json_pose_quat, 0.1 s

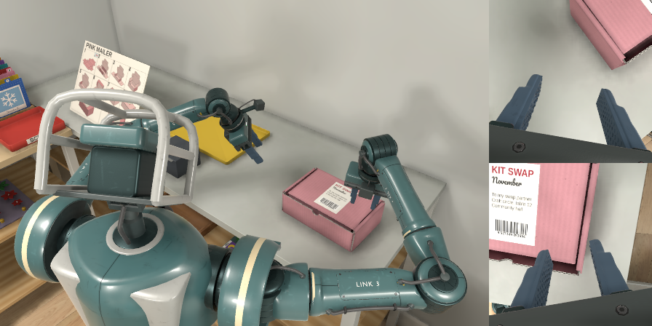R 451 -385 151, 27 4 -96, -9 -99 -7, 41. L 555 -70 176, 29 -43 -85, -94 -31 -16, 59. Base. Camera -407 -361 882, 76 26 -60, 31 -95 -2
{"right": {"position": [0.451, -0.385, 0.151], "rotation": [0.029, -0.989, 0.048, -0.135], "gripper": 0.041}, "left": {"position": [0.555, -0.070, 0.176], "rotation": [0.089, 0.768, -0.580, 0.256], "gripper": 0.059}, "base": [0.000, 0.000, 0.000]}

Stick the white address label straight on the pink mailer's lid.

{"right": {"position": [0.428, -0.430, 0.162], "rotation": [0.017, -0.983, -0.064, -0.169], "gripper": 0.060}, "left": {"position": [0.555, -0.070, 0.175]}}
